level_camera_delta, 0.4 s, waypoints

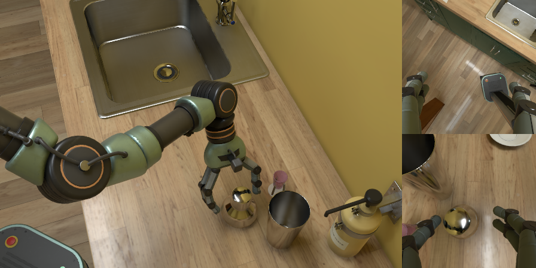R 69 875 455, 19 86 -47, -92 -1 -40, 85, tips 0 -55 146, 12 47 147, -12 47 147. L -827 440 912, 15 95 28, 77 7 -64, 126, tips 0 75 145, 12 -74 147, -12 -74 147. Camera 966, 0 81 58, 100 0 0

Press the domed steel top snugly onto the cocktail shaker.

R500515499500500499489t500502500i500494500m500494500 L500500500500500500500
